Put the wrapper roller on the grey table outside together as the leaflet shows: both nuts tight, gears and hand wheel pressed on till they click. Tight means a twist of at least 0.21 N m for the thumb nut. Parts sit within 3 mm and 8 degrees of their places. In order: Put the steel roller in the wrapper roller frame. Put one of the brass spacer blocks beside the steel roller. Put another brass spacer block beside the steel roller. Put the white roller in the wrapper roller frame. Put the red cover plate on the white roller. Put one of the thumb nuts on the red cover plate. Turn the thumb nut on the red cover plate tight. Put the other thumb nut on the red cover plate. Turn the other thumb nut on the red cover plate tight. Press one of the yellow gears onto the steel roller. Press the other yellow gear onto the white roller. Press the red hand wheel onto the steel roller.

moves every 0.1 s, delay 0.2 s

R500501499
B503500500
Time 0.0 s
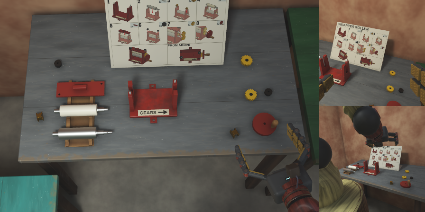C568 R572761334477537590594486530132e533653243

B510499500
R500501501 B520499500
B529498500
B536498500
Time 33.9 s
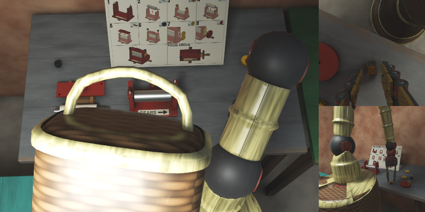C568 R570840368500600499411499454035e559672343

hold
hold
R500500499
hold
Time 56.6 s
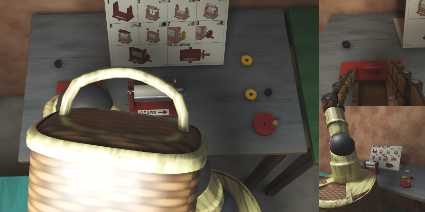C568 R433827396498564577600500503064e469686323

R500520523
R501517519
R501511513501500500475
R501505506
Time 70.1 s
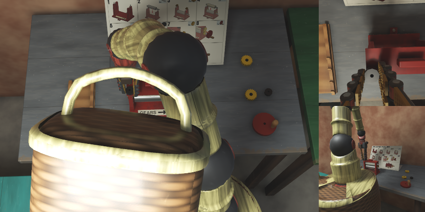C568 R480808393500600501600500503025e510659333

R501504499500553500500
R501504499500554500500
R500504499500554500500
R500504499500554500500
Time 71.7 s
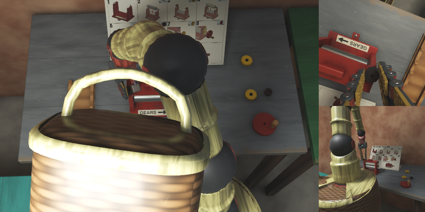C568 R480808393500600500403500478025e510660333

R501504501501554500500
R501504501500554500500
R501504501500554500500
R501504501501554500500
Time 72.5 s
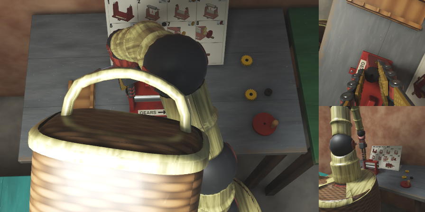C568 R480808393499600501468499595025e510660333

R502503500500554500500
R502503500500551500510
R502503500500536500500
R502503500500519500500
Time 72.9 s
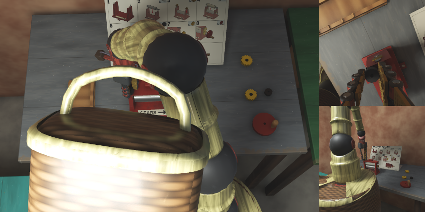C568 R480808393499600501553500585025e510659333

hold
hold
hold
hold
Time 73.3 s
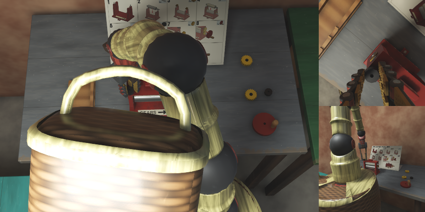C568 R480809393499600501572500569028e510660333

hold
hold
R500501499500477500500
R500501499501454500500
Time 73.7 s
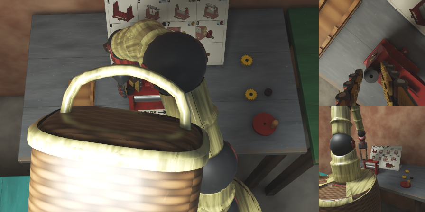C568 R480809393499600501572500569035e510660333

R501500499501444500500
R502500499500443500500
R501500500500443500500
R501500500500443500500
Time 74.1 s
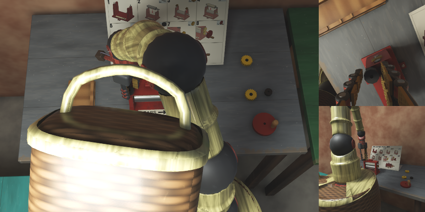C568 R480809393499600501517499599035e510660333

R501500499500443500500
R501501499500443500500
R501501499500444500500
R501500499500444500500
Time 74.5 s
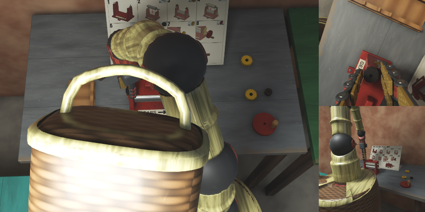C568 R480809393499600501438499578035e510660333

R501500499500443500500
R501500499500443500500
R501501500500443500500
R501500500501443500500
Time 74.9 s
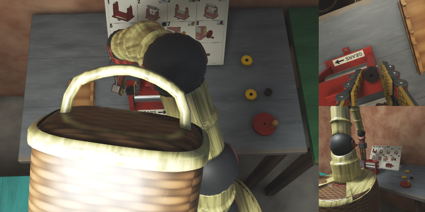C568 R480809393499600501400499506035e510660333

R501500499501443500500
R501500499500443500500
R501501499500443500500
R501501500500443500500
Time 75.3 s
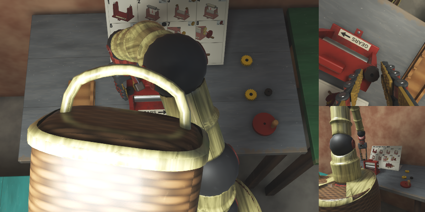C568 R480809393499600501429500430035e510660333

R502500499500443500500
R501500499500443500500
R501501499500444500500
R501501499501444500500
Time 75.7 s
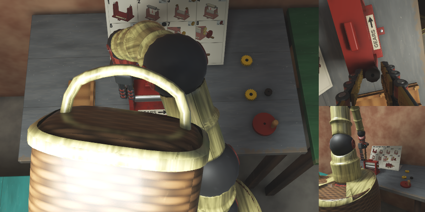C568 R480809393499600501504501400035e511660333

R501501499501443500500
R501500499500443500500
R501500500500443500500
R501500500500445500486
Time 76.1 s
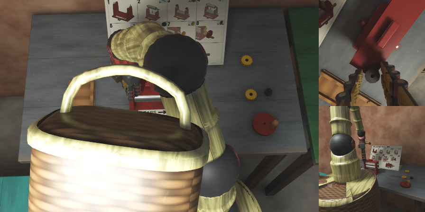C568 R480809393499600501570501428035e511660333

R501500499500455500500
R501500499500467500500
R501500499500482500500
R501500499500495501500
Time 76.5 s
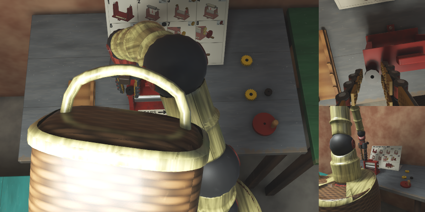C568 R480809393500600501600500503034e511661333

R501500499500508501500
R501500499500519500500
R501500499500535500495
R501500499500549500500
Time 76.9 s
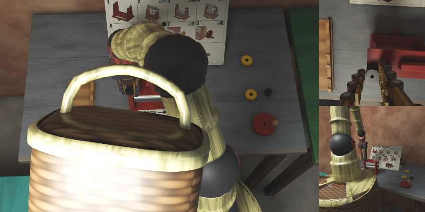C568 R480809393499600501600501505025e511661333

R501500499500555500500
R501500499500557500500
R501500499500557500500
R500500499500557500500
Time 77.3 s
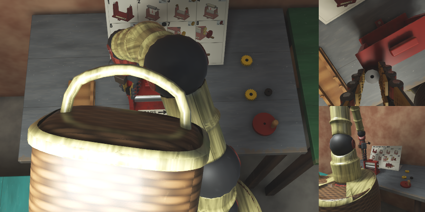C568 R480809393499600501579501439025e511661332

R500500499500557500500
R500500499500557501500
R500500500500557501500
R500500500500557501500
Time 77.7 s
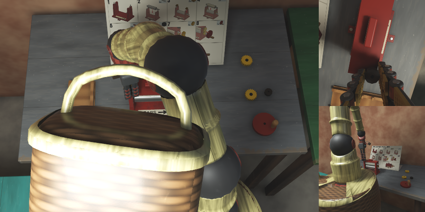C568 R480809393500600501508501400025e511661332

R499500500500557501500
R499500500500557501500
R499500501500557501500
R499500501500557501500
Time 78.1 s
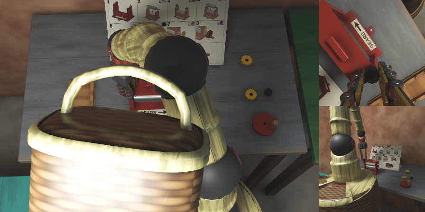C568 R480809393500600501431500428025e511661332

R500500501500557501500
R500500501501557501500
R500500501501557500500
R500500502501557500500
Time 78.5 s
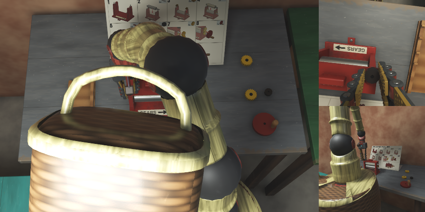C568 R480809392500600500400500492025e511661332

R500500502501557500500
R501500502501557500500
R501500501501557500500
R501499501501557500500
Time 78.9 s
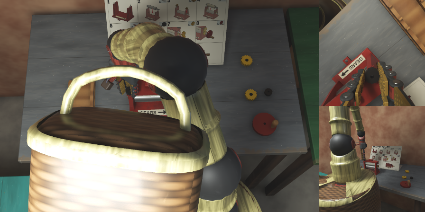C568 R480809392500600500435500576025e511661332

R502499501501557500500
R502499501501557500500
R502499501501556500500
R502499501500553500510
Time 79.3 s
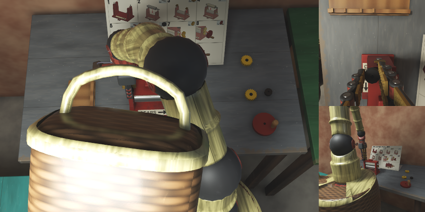C568 R480809393500600500513500599025e511661332

R502499500500537500500
R502499500501519500500
R502499500501507500500
hold
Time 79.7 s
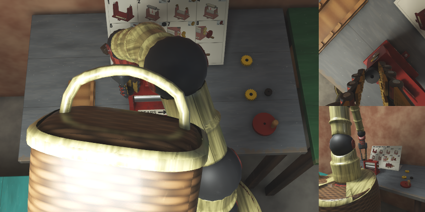C568 R480809393499600500570500571025e511661332

hold
hold
hold
hold
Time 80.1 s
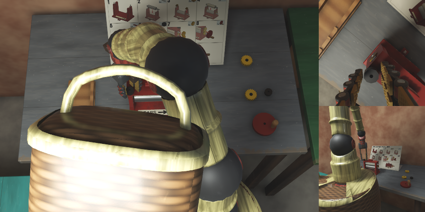C568 R480809393499600501572500569035e511661332

R501501499500477500500
R501501499500454500500
R501500499500444500500
R501500499500443500500
R501500499500443500500
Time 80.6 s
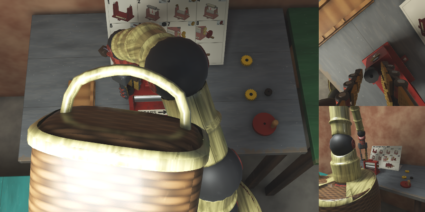C568 R480809393499600501537499593035e511661332

R501501500500443500500
R501500500500443500500
R501500499500443500500
R501500499500443500500
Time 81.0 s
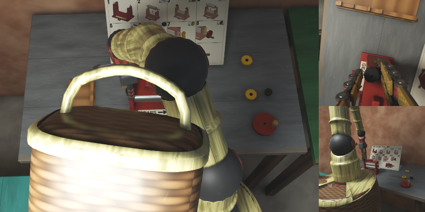C568 R480809393500600501465499594035e511661332

R501501499500443500500
R501501500500443500500
R501500500500443500500
R501500499500444500500
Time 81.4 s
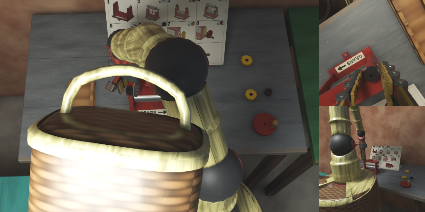C568 R480809393500600501407499537035e511661332

R501500499500444501500
R501501499500443501500
R501501499501443500500
R501500499501443500500
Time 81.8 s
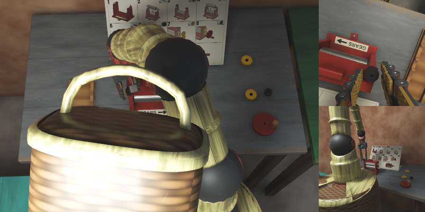C568 R480809393499600501415499447035e511662332

R501500499500443500500
R502500500500443500500
R502501500500443500500
R501500499501443500500
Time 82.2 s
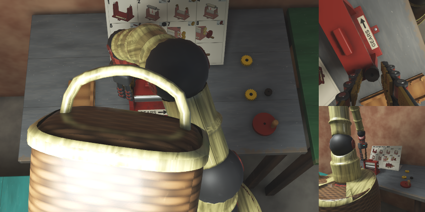C568 R480809393499600501483500401035e511662332

R501501499501443500500
R501500499501443500500
R501500499500444500500
R501500499500444500500
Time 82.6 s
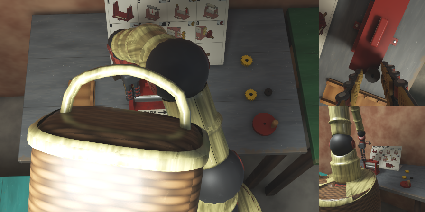C568 R480809393499600501562501422035e511662331

R501501499500445500486
R501500500500454500500
R500500500501467500500
R500500499501482500500
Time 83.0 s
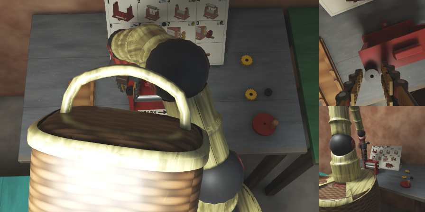C568 R480809393499600501598501482035e511662331

R501500499500495500500
R501500499500508500500
R502500499500519500500
R501500499500535500494
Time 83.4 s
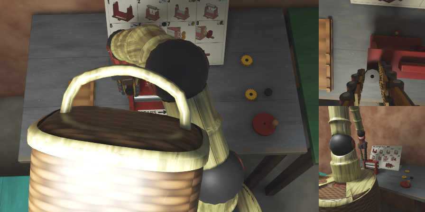C568 R480809393500600501599500513026e511662331

R501500499500549501500
R501500499500556501500
R501500499500557500500e499499503
R501500499499557500500
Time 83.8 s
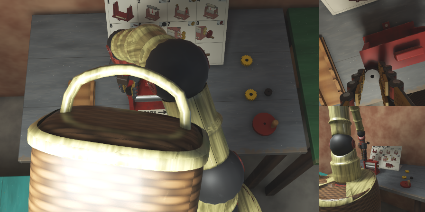C568 R480809393499600501590501457025e511662331

R501500499499557501500
R500500499500557501500
R500500499500557500500
R500500500500557500500
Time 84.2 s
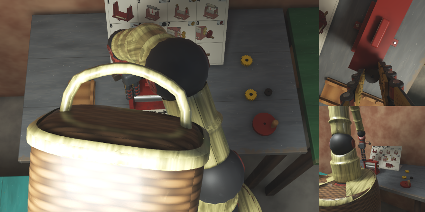C568 R480809393499600501528501404025e511661331

R500500500500557501500
R500500500500557501500
R500500500500557501500
R499500500500557501500
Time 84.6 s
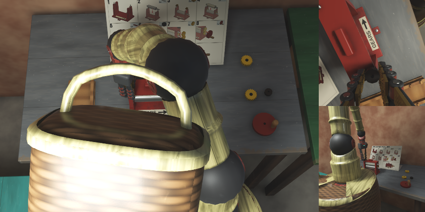C568 R480809393500600501447501415025e511662331

R499500501500557501500
R500500501500556501500
R500500501501557501500
R500500501501557501500
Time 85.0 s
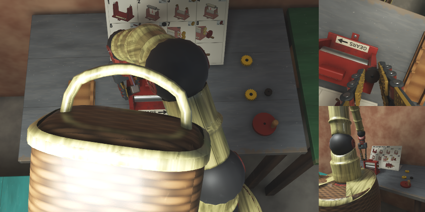C568 R480809393500600500402500482025e511662332

R500499501501557500500
R500499501501557500500
R501499501501557500500
R501499501501557501500
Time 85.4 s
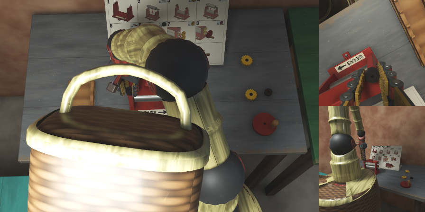C568 R480809392500600500415500552025e511662331

R501499501501557501500
R501499501501557500500
R501499501500557500500
R502499501500557500500
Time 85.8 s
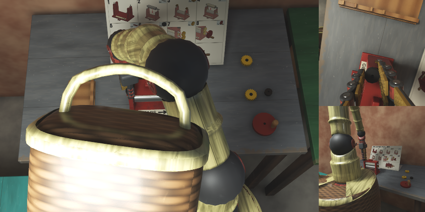C568 R480809393499600500492499600025e511662331

R502499501500553500510
R502499501500537500500
R502499500500519500500
R502499500501507500500
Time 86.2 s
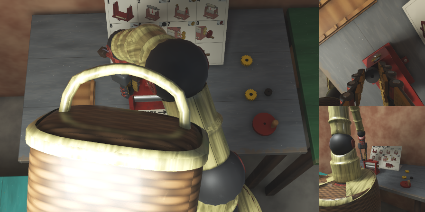C568 R480809393499600501559500580025e511662331

hold
hold
hold
hold
